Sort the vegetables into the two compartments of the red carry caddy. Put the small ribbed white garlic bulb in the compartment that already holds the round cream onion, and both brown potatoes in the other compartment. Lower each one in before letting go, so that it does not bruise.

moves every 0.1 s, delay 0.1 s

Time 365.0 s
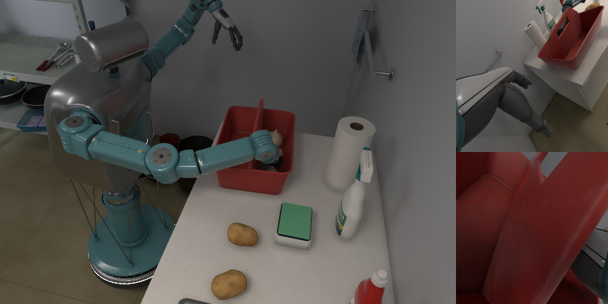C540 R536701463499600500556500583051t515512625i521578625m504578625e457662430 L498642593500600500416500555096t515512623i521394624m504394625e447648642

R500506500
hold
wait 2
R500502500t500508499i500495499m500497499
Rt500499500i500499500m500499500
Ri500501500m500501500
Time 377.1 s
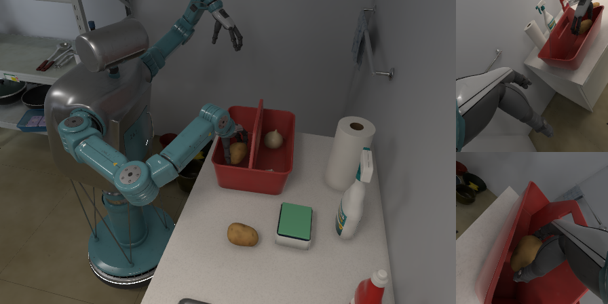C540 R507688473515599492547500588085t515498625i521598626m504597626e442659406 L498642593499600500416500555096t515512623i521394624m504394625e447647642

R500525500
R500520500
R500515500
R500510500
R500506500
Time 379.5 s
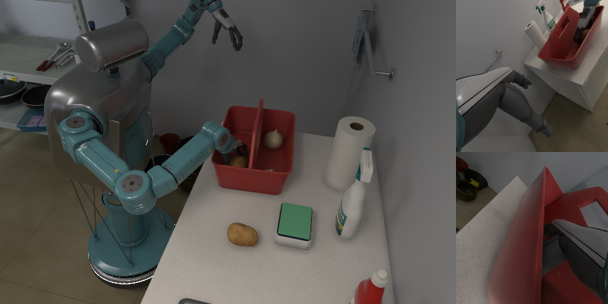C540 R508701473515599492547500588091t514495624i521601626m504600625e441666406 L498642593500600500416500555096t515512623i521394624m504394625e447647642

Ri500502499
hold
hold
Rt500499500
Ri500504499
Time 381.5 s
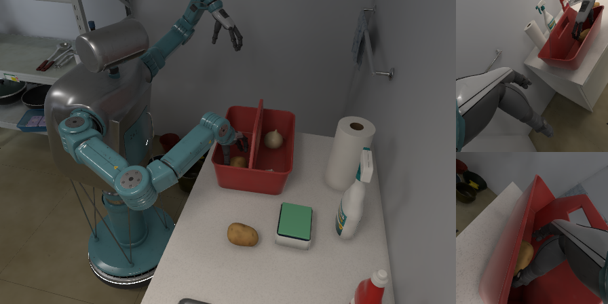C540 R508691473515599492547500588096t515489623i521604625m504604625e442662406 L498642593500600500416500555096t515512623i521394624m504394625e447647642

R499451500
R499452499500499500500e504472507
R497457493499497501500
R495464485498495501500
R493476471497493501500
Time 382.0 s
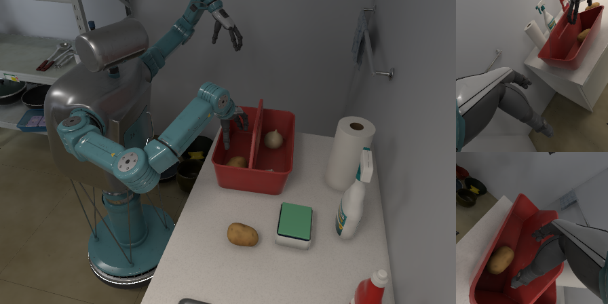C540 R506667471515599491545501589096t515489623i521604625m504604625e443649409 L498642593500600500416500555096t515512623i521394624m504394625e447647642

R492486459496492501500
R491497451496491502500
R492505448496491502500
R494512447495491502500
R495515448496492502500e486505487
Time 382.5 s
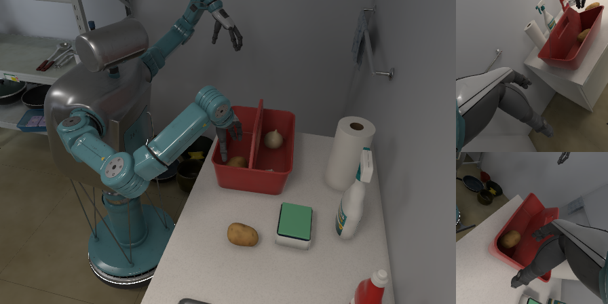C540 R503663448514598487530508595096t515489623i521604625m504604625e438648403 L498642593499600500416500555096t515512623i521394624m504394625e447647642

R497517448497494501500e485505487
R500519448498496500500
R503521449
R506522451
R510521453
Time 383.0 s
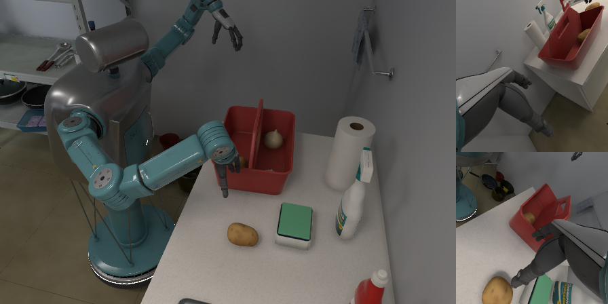C540 R503673421514598485522511597096t515489623i521604625m504604625e431652397 L498642593500600500416500555096t515512623i521394624m504394625e447648642

R513520457
R515517465
R515513473
R513508483
R509504491
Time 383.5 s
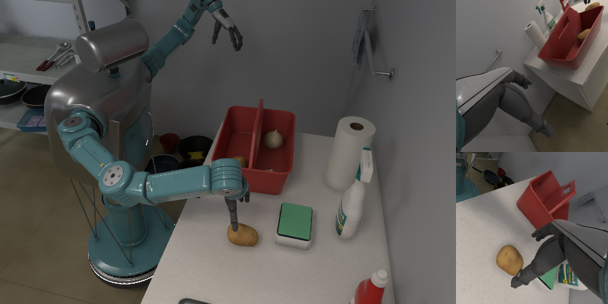C540 R510682402514598486522511597096t515489623i521604625m504604625e436653401 L498642593500600500416500555096t515512623i521394624m504394625e447647642

R505502496
hold
hold
hold
R500504500t500506501i500495501m500495500
R500510500i500495501
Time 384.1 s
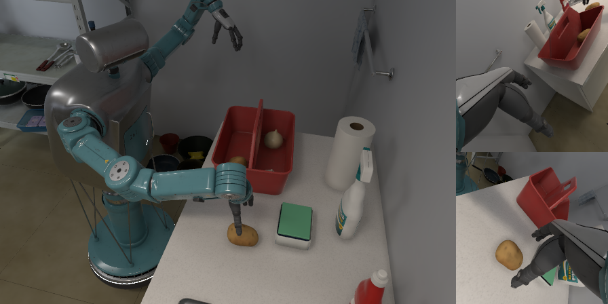C540 R512683401514598485522512597096t515489623i521604625m504604625e439652404 L498642593500600500416500555096t515512623i521394624m504394625e447647642

R500519500i500496500
R500526500i500501499m500498500
R499529500500499500500
R499529500i500504498e495511494
R500524500i500504498e496509497
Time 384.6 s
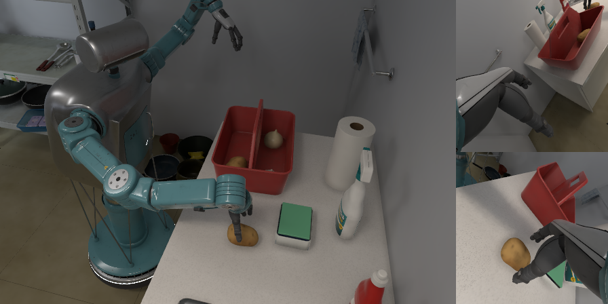C540 R511693401514598485522512597087t515495624i521595627m504599625e437658402 L498642593499600500416500555096t515512623i521394624m504394625e447647642

R500519500i500504498
R500513500t500504501i500507498m500499500
R500509500t500499500
Rt500499500i501504498
R500501500
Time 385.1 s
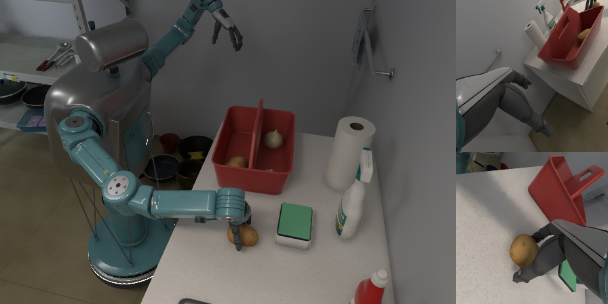C540 R511702401514598485522512597086t515497625i521597627m504598625e436662401 L498642593499600500416500555096t515512623i521394624m504394625e447647642

hold
hold
R500501500t500506500i500498498m500495500
Rt500511500i500505499m500489500
R500501500t500511500i500508498m500488500
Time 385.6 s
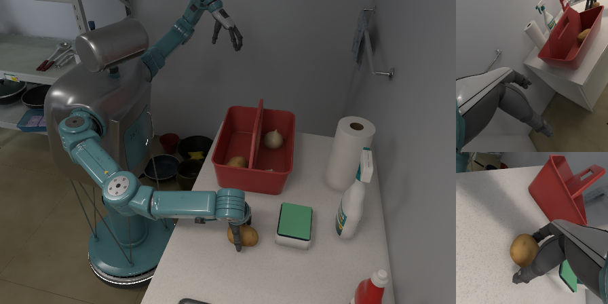C540 R511702401514598485522512597085t515496625i521596627m504597625e436662401 L498642593499600500416500555096t515512623i521394624m504394625e447647642

Rt500510500m500488500
Rt500510500m500488500
Rt500510500m500488500
Rt500499500i500499500m500500499
Rt500506500i500496501m500499499
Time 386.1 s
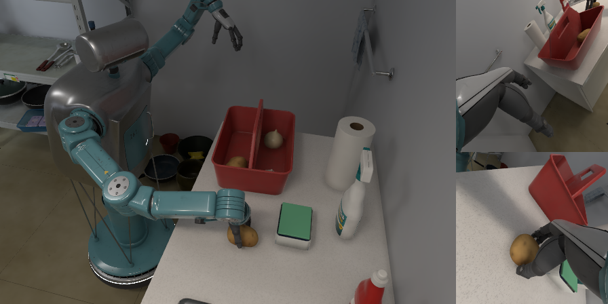C540 R511702401514598485522512597069t515509625i521603625m504582626e436662401 L498642593500600500416500555096t515512623i521394624m504394625e447647642

Rt500513499i500492502m500497498
Rt500515498i500494501m500495499
Rt500513499i500496501m500492499
R500498500t500512499i500498500m500489499
R500494500
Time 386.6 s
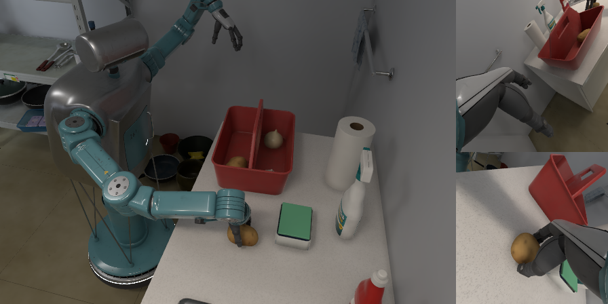C540 R511702401514598485522512597061t516513624i521591628m504585625e436662401 L498642593500600500416500555096t515512623i521394624m504394625e447647642

R500485500
R500475501i500498499m501488498
R498465506
R495459513t499513499m501487498
R491456521
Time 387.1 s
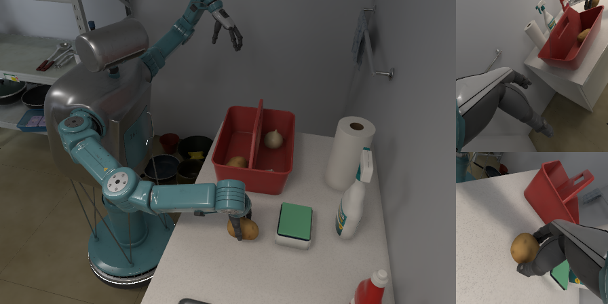C540 R511693402514598485522512597059t516513625i521589627m504585626e437658401 L498642593499600500416500555096t515512623i521394624m504394625e447647642

R488458530t498514498i500499500e491485493
R486462537
R484468542
R484472546
R485477549501499501500
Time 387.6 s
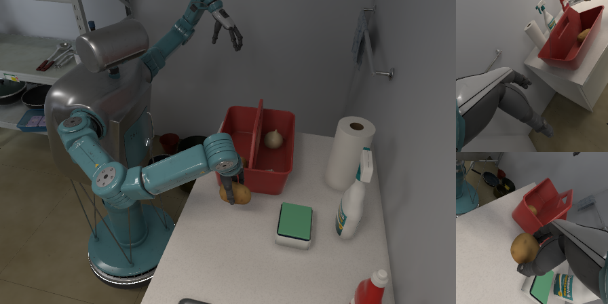C540 R505673418515598484522512597059t516513625i521589627m504585626e432652398 L498642593499600500416500555096t515512623i521394624m504394625e447648642

R487480550
R488483551e504492505
R489486553500499500500
R490489554
R493492555
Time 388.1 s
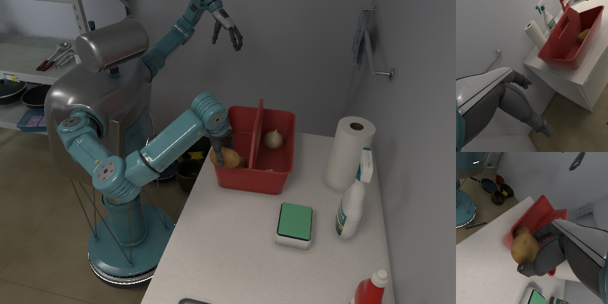C540 R497663444514598484521513597059t516513625i521589627m504585626e434648400 L498642593499600500416500555096t515512623i521394624m504394625e447647642

R496494555
R500497555e518490521
R503500555
R508502554501499500500
R513506553
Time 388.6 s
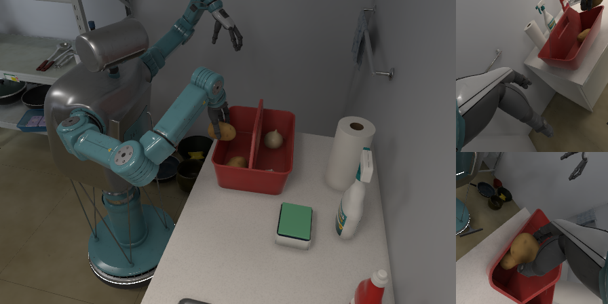C540 R496661472514598484520513597059t515513624i521589627m504585626e444643411 L498642593500600500416500555096t515512623i521394624m504394625e447647642

R519509549
R524511545
R526512537
R525512528
R520509518
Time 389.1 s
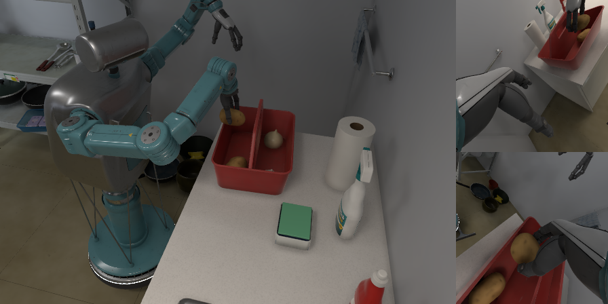C540 R505665497513598485519512597059t515513624i521589627m504585626e455643431 L498642593500600500416500555096t515512623i521394624m504394625e447647642

R513506511
R507503505500499499500
R503501501
R501500500500500499500
hold
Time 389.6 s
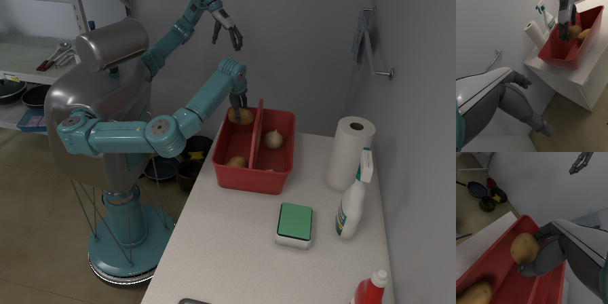C540 R512669503514598485519512597059t515513624i521589627m504585626e458644438 L498642593500600500416500555096t515512623i521394624m504394625e447647642

hold
R500504500t497513498i500498500m501486497e499500497
R500510500e500502497
R501520500e500509495
R501528499
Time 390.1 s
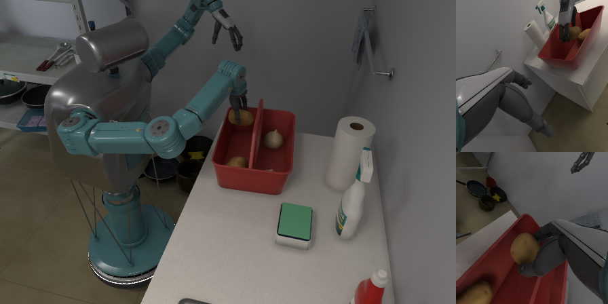C540 R512671503515598485519512597059t514512624i521588627m504585626e458645437 L498642593499600500416500555096t515512623i521394624m504394625e447648642

R500534499t500515498i499500500
R501536500
R501536500
R500534500
R500529500
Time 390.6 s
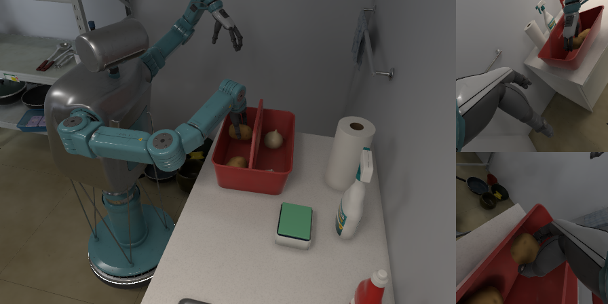C540 R512688503515598485519512597059t514513624i520588627m504585626e458654434 L498642593499600500416500555096t515512623i521394624m504394625e447647642

R500526500
R501520500e499508498
R500515500
R500510500
R500507500
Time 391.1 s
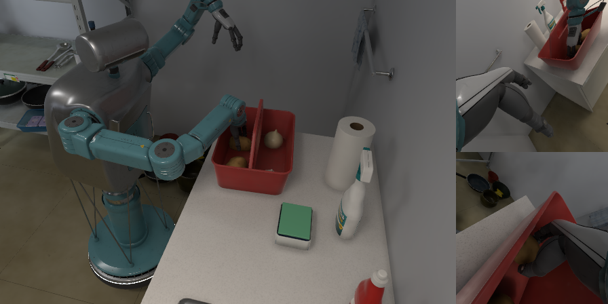C540 R512700503515598485519512597059t514513624i520588627m504585626e458661433 L498642593500600500416500555096t515512623i521394624m504394625e447647642

hold
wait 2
R500500500
Rt501514499i501499500m500488498
hold
hold
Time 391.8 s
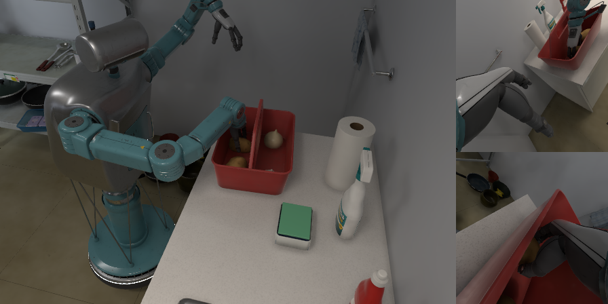C540 R512702503515598485519512597059t514512624i520588627m504584625e458662433 L498642593499600500416500555096t515512623i521394624m504394625e447647642

Rt500509499m501493499
Rt500502500i499500500m500499500
Rt500499500i499501500m500501500
Rt500499500i499502500m500501500
Rt500498500i500503500m500502500
Rt500498500i500504501m500502500
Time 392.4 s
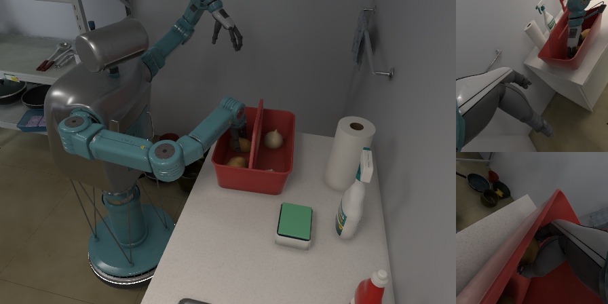C540 R512702503515598485519512597063t515510624i520589627m504586625e458661433 L498642593500600500416500555096t515512623i521394624m504394625e447647642

Rt500489500i500507500m500509500
Ri501508499m500508500
Rm500506500
Ri501503499
Ri500500499
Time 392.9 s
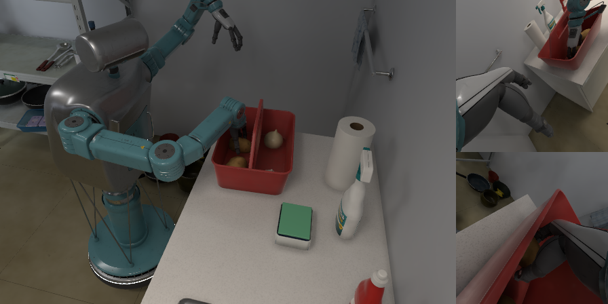C540 R512702503515598485519512597082t514500624i521599626m504594625e458662433 L498642593500600500416500555096t515512623i521394624m504394625e447647642

Ri500501499
Ri500500499
Ri501503498
Ri500499498
hold
Ri500500498
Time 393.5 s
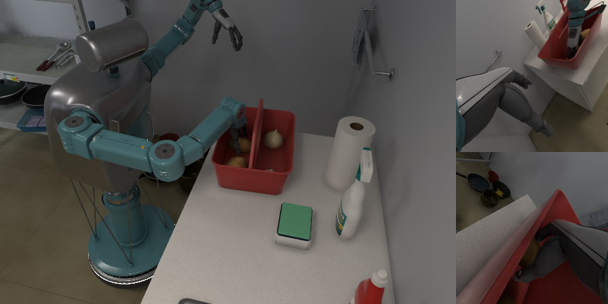C540 R512702503515598485519512597081t515499624i521594627m504595625e458662433 L498642593499600500416500555096t515512623i521394624m504394625e447647642

hold
hold
R500495500
R500488500
R499476500
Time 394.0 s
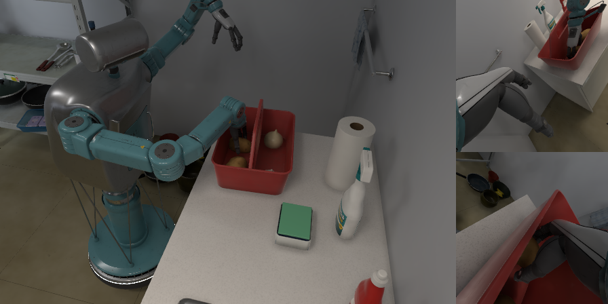C540 R513700503515598485519512597081t515499624i521594626m504595625e458661433 L498642593499600500416500555096t515512623i521394624m504394625e447647642

R499465500
R499455500
R499450501
R499448501e500469510
R499447500e498467510
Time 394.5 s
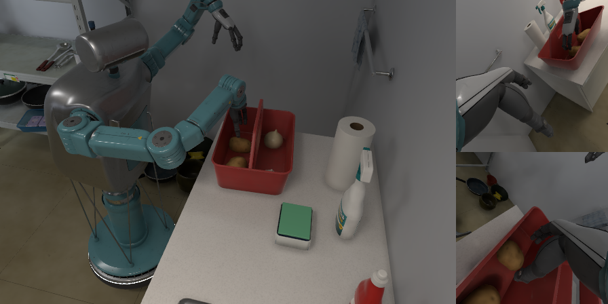C540 R512679503515598485519512597081t515499624i521594626m504595625e458652435 L498642593500600500416500555096t515512623i521394624m504394625e447647642

R498445500
R497445499
R495445499
R492447498
R490455497
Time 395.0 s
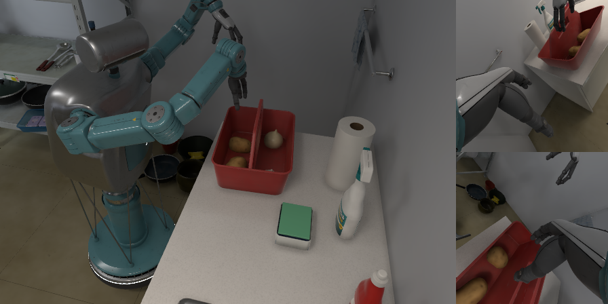C540 R510651502515598485519512597081t515499624i521594626m504595625e457635442 L498642593500600500416500555096t515512623i521394624m504394625e447647642

R490465497
R492477497
R494487499
R497494500
hold
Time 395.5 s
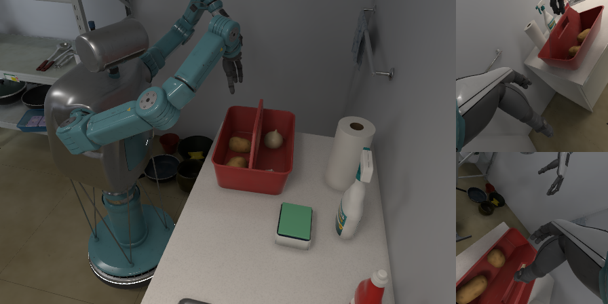C540 R506637501515598485519512597081t515499624i521594626m504595625e454626445 L498642593500600500416500555096t515512623i521394624m504394625e447647642

hold
hold
hold
hold
hold
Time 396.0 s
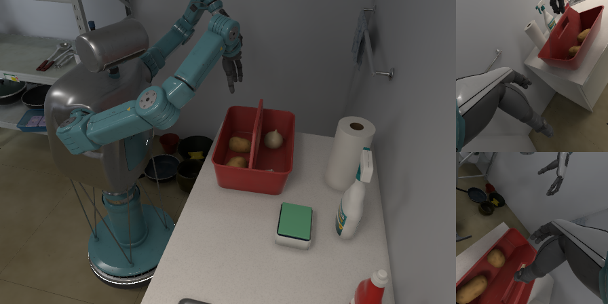C540 R506637501515598485519512597081t515499624i521594626m504595625e454626446 L498642593499600500416500555096t515512623i521394624m504394625e447647642

hold
hold
hold
hold
hold
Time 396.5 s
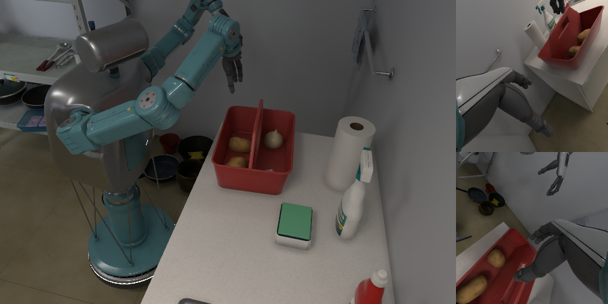C540 R506637501515598485519512597081t515499624i521594626m504595625e454626446 L498642593500600500416500555096t515512623i521394624m504394625e447647642

done
